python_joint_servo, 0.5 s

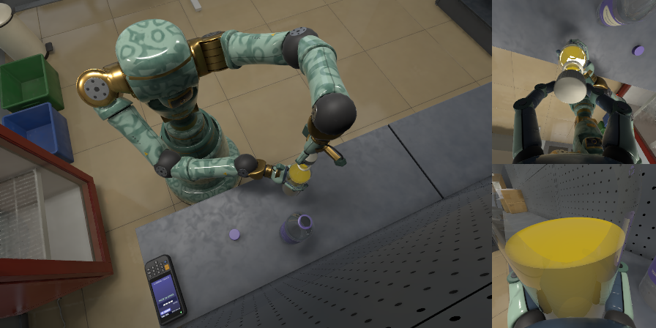R joints 57 -12 -56 75 6 -23 116, 499 256 98, 61 79 -1, 79 -61 0, 28, tips 0 -25 94, 0 14 94. L joints 134 38 -103 64 111 -108 130, 482 235 238, -1 -1 -100, 23 -97 1, 25, tips 0 15 94, 0 -21 95. Torso joints 219. Camera 635 19 750, -35 15 -92, 40 92 0
right.servo_j([1.002, -0.208, -0.974, 1.315, 0.111, -0.405, 2.028])
right.gripper.move(0.028)
right.move_thumb(0.000, -0.025, 0.094)
right.move_index(0.000, 0.014, 0.094)
left.servo_j([2.335, 0.670, -1.804, 1.125, 1.933, -1.893, 2.264])
left.gripper.move(0.025)
left.move_thumb(0.000, 0.015, 0.094)
left.move_index(0.000, -0.021, 0.095)
torso.move(0.219)

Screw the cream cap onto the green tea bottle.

right.servo_j([1.003, -0.207, -0.976, 1.317, 0.113, -0.406, 2.028])
right.gripper.move(0.012)
right.move_thumb(0.000, 0.006, 0.082)
right.move_index(0.000, -0.026, 0.057)
left.servo_j([2.317, 0.692, -1.803, 1.169, 1.926, -1.867, 2.284])
left.gripper.move(0.010)
left.move_thumb(0.000, -0.016, 0.072)
left.move_index(0.000, 0.024, 0.047)
